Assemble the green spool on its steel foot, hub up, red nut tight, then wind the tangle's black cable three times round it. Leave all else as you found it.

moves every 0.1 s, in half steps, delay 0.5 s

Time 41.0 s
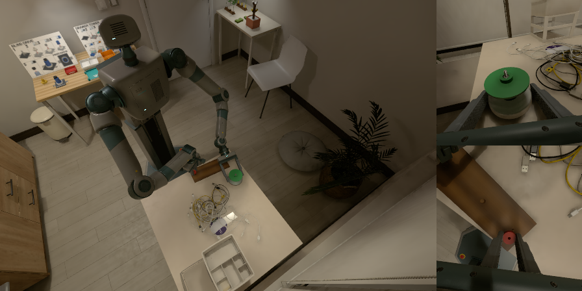C556 R451818413500600500453500412028e403726349 L522819399537544418409500459098e499757533

R601468483500494500500
R607474483499492498500
R606476481499492498500
R606474481499492498500
R607476483499490498500
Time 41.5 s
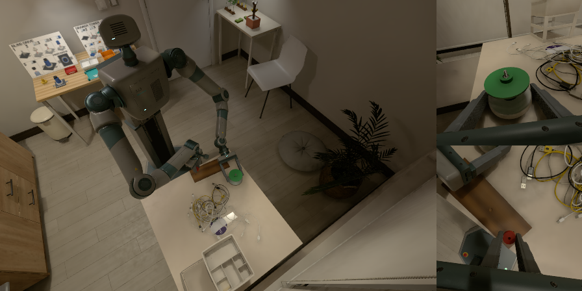C556 R461804411499600500455500411028e410716347 L522819399537544418409500459098e499757533

R605478483499490498500
R605480483499490498500
R603486484501492497500
R598496486501492497500
R592504488499492498500
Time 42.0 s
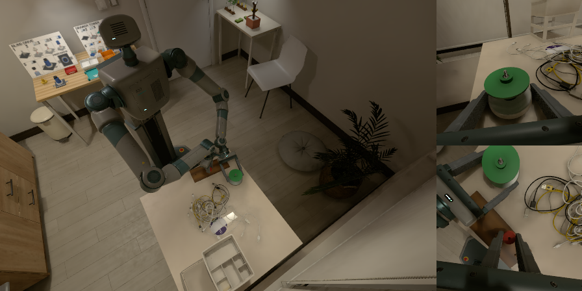C556 R483799407499600500461500408028e422711354 L522819399537544418409500459098e499757533

R582510490
R568514493499494498500
R543510494
hold
hold
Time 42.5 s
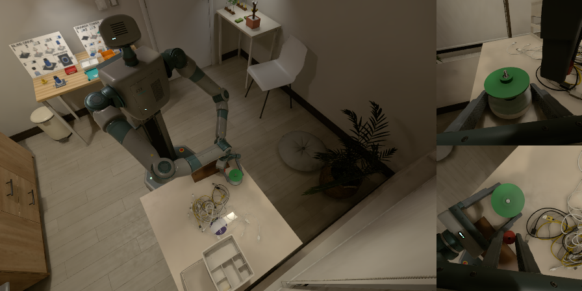C556 R505797404499600501467500406028e433708364 L522819399537544418409500459098e499757533

hold
hold
R514500497
R529500493
R540500491
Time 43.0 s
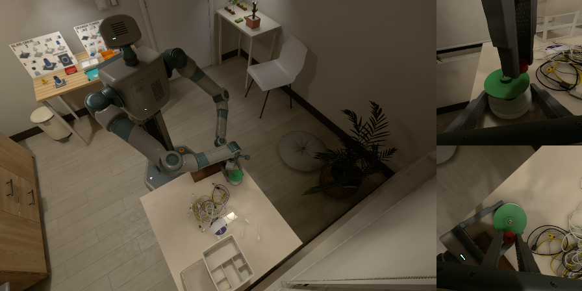C556 R514799403500600500469500405028e438709371 L522819399537544418409500459098e499757533

R538500492
R524506495
R511512496
R501516497
R497516499
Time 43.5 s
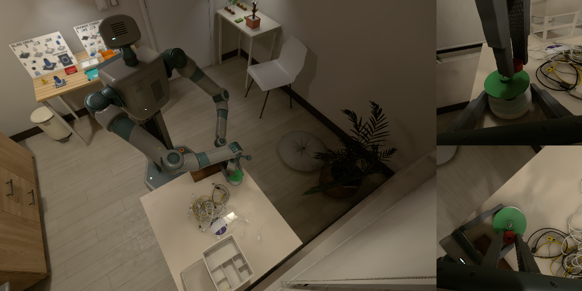C556 R518800402499600501469500405028e441709375 L522819399537544418409500459098e499757533

R498516501
R498514501
R498508501
hold
hold
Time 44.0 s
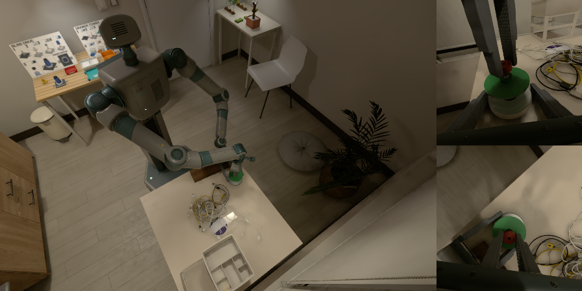C556 R521802401500600500469500405028e443710379 L522819399537544418409500459098e499757533

R498504501499546498500
R498504501499592498500e500508506
R498504501499628498500
R498504501499640498500
R498504501499644498500
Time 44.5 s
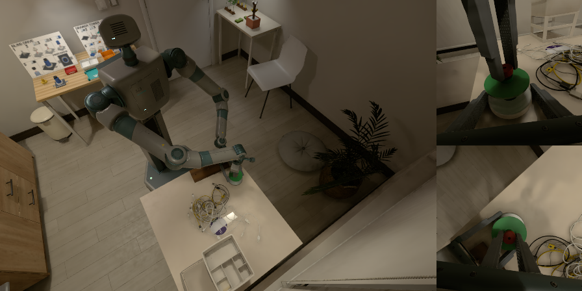C556 R521804401499600500469500405028e443711380 L522819399537544418409500459098e499757533

R498504501499646498500e501514508
R497504499500646500500
R497504499500646500500
R497504499500646500500
R497504499499646498500
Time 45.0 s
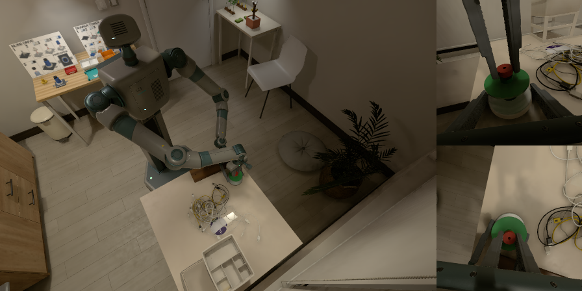C556 R521804401500600500410500456028e442713380 L522819399537544418409500459098e499757533

R497504499500646500500e498516511
R497504499500646500500
R497504499500646500500
R496504500500646500500
R496504500500646500500e498516511
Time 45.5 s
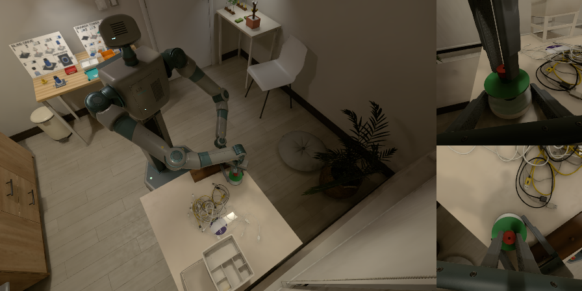C556 R522804401500600500416500554028e441716381 L522819399537544418409500459098e499757533

R496504501500646500500
R496504501500646500500
R496504501500646500500
R496504501500646500500e498520516
R496504501500646500500
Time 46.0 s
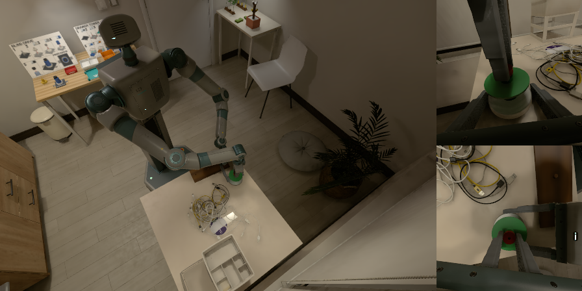C556 R522804401500600500504500600028e440719382 L522819399537544418409500459098e499757533

R496504501500646500500
R496504501500646500500
R496504501500646500500e498518518
R496504501500646500500
R498504501500646500500
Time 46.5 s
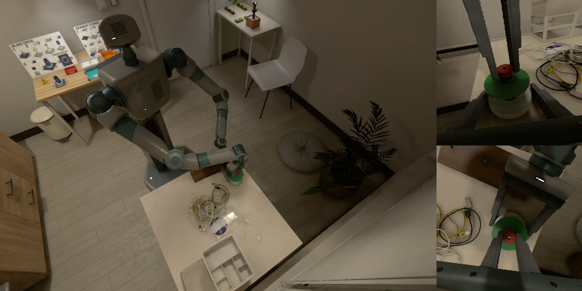C556 R522804401500600500588500548028e439723384 L522819399537544418409500459098e499757533

R498504501500638500500
R498504501499600498500
R498504501499556498500
hold
hold
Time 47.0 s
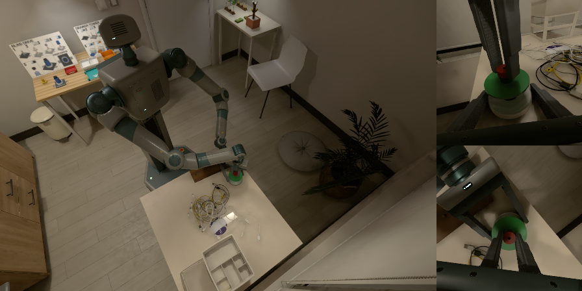C556 R522804401500600500586500449028e438727387 L522819399537544418409500459098e499757533

hold
hold
R498504501500502500510
R498504501500500500509
hold
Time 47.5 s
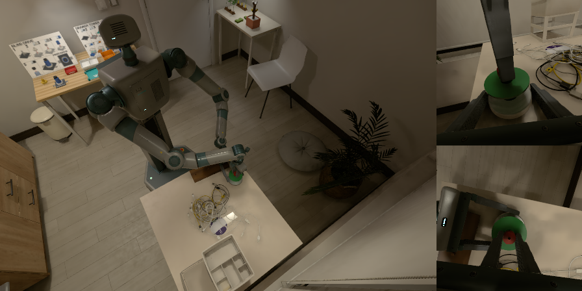C556 R521804401500600500556500417028e437729389 L522819399537544418409500459098e499757533

hold
R496496500499476498500
R497496499500432500500e505482490
R497496499500392500500
R497496499500368500500
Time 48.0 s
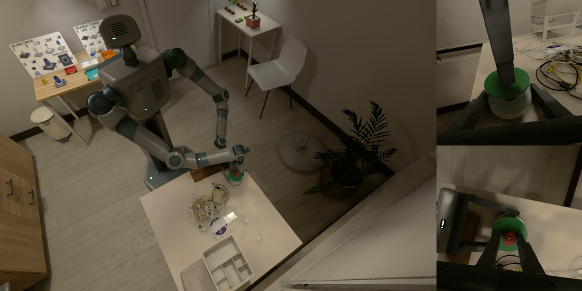C556 R522805402499600500556500417037e438730389 L522819399537544418409500459098e499757533

R496498501500360500500
R498498501500356500500e510474488
R498498501500356500500
R497498499501356502500
R497496499501356502500
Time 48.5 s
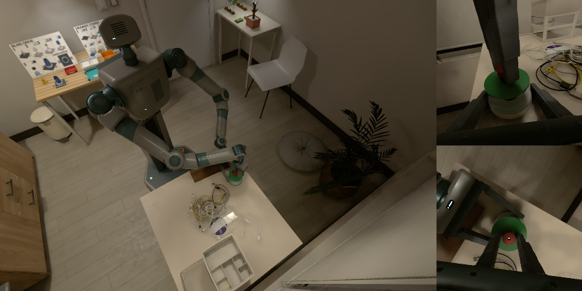C556 R522805401500600500589500454037e438727387 L522819399537544418409500459098e499757533

R496498500501356502500
R497496499500356500500e510476492
R496498501502356499500
R496498501500356500500
R496498501500356500500
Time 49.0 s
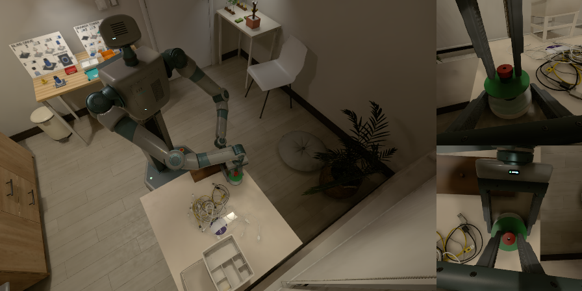C556 R522805401500600500585500552037e439723384 L522819399537544418409500459098e499757533

R498496501500356500500
R497496499501356502500e509480501
R497498499500356500500
R498498501500356500500
R496498501500356500500
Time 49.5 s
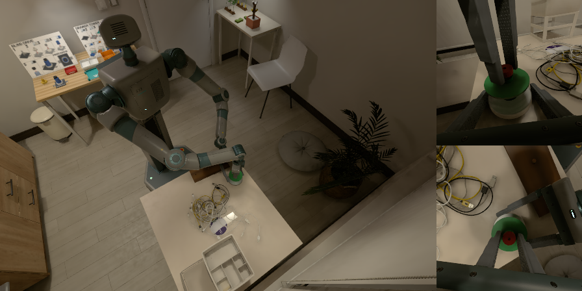C556 R522805401500600500499500600037e440719382 L522819399537544418409500459098e499757533

R496496500500356500500e508482499
R497496499500356500500
R497496499500356500500
R498498501500356500500
R498498501500354500500
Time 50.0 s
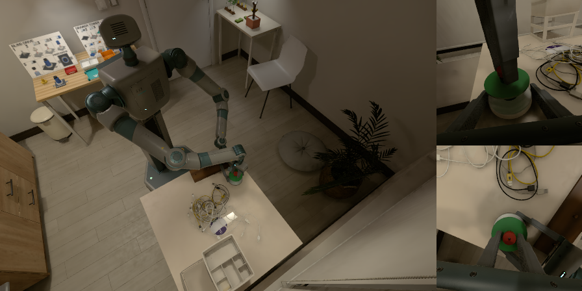C556 R522805401500600500414500550037e441716381 L522819399537544418409500459098e499757533

R498498501500354500500e505486502
R497498499500356500500
R496498500500380500500
R496498501502424499500
hold
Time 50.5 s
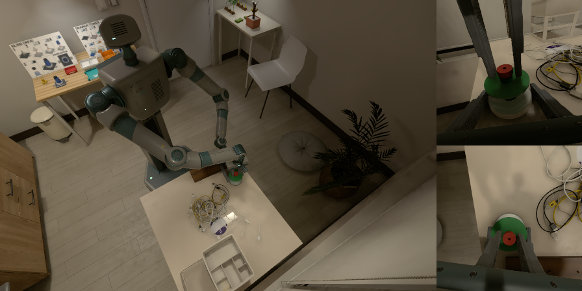C556 R522805401500600500413500451037e442713381 L522819399537544418409500459098e499757533

hold
R497496499500498500463
hold
hold
hold
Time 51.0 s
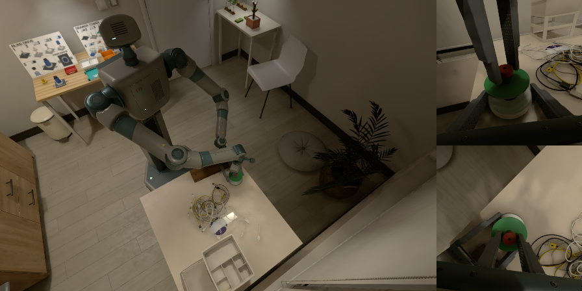C556 R522805401500600500468500405037e443711380 L522819399537544418409500459098e499757533

R496498501500526500500
R496498501500568500500
R496498501500608500500e500506506
R496498501500632500500
R496498501500642500500
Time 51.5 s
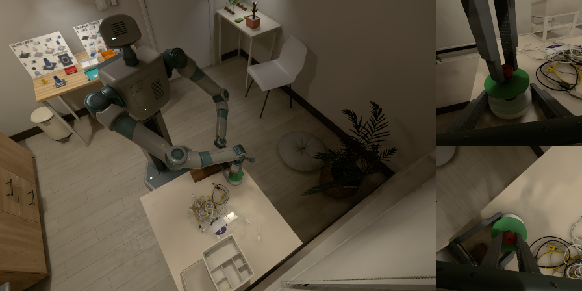C556 R522805401500600500469500405029e443711380 L522819399537544418409500459098e499757533

R496498501500644500500
R498498501500644500500e502508510
R498498501500644500500
R498498501500644500500
R498498501500644500500
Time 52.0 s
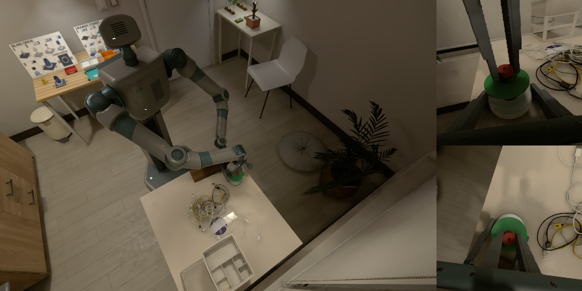C556 R522805401500600500421500439029e442712380 L522819399537544418409500459098e499757533

R498496501500644500500
R498496501500644500500
R498496501500644500500e500512511
R498496501500646500500
R498496501500646500500
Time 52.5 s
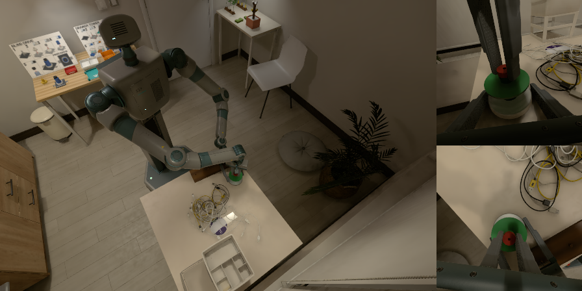C556 R521805401500600500411500546029e441715381 L522819399537544418409500459098e499757533

R498496501500644500500
R498496501499644498500e498514511
R498496501499644498500
R498496501499644498500
R498496501500644500500
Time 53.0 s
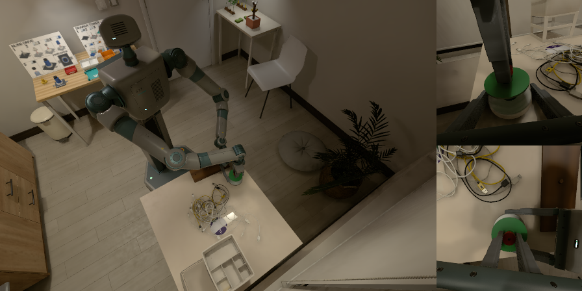C556 R521805401500600500494500600029e440719382 L522819399537544418409500459098e499757533

R497496499500644500500e499516513
R497496499499646498500
R497496499499646498500
R497496499499644498500
R497496499500644500500e499514520
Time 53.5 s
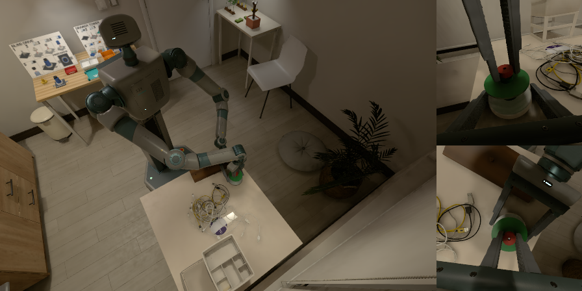C556 R522805401500600500583500556029e439723384 L522819399537544418409500459098e499757533

R497496499500644500500
R497496499500620500500
R497496499500576500500
hold
hold
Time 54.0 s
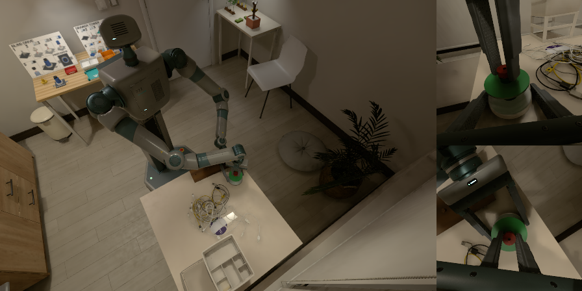C556 R522805401500600500591500458029e438727387 L522819399537544418409500459098e499757533

hold
hold
R496496500500500500510
R496496500500500500508
hold
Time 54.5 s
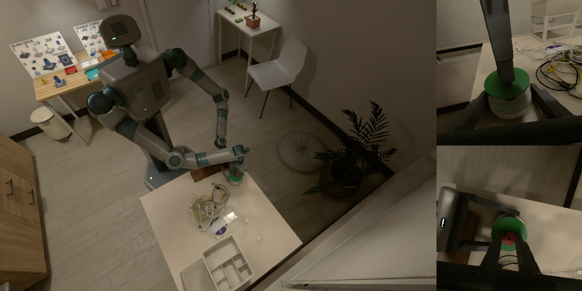C556 R522805401500600500556500417029e438729389 L522819399537544418409500459098e499757533

hold
R498498501500492500500
R498498501500454500500
R498498501500410500500e505480490
R496498501500378500500
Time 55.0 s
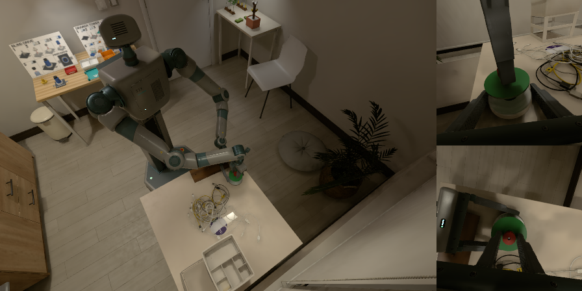C556 R522805401500600500556500417037e437729389 L522819399537544418409500459098e499757533

R496498500500362500500
R497496499500358500500
R498496501502356499500e508476488
R496498501502356499500
R497496499500356500500
